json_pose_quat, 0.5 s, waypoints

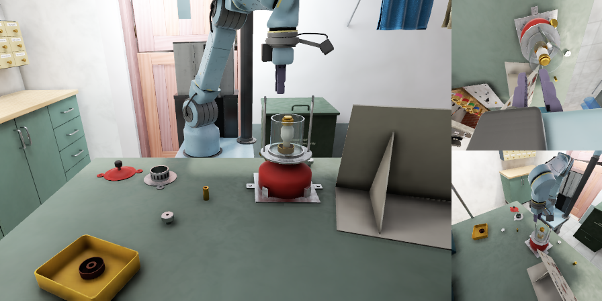R 520 259 279, 0 1 -100, -100 -3 0, 19. Base. Camera 1184 180 405, -92 -7 -39, -6 100 -3
{"arm": {"position": [0.520, 0.259, 0.279], "rotation": [0.005, -0.719, 0.695, 0.002], "gripper": 0.019}, "base": [0.000, 0.000, 0.000]}

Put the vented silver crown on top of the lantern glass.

{"arm": {"position": [0.502, 0.162, 0.266], "rotation": [0.004, -0.742, 0.670, -0.002], "gripper": 0.065}}
